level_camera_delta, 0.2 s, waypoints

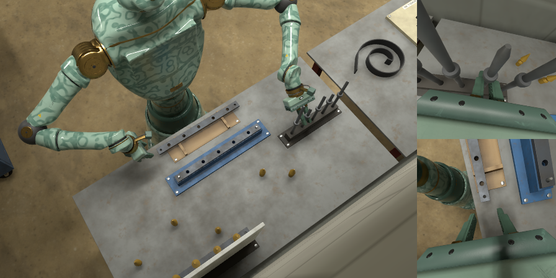R -302 1304 483, 29 94 19, 55 0 -84, 47. L 339 1290 592, 38 64 -66, -87 1 -50, 11. Base. Camera 1394, -4 93 37, 100 4 0

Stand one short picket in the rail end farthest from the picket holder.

R500500500 L500473500500500500489
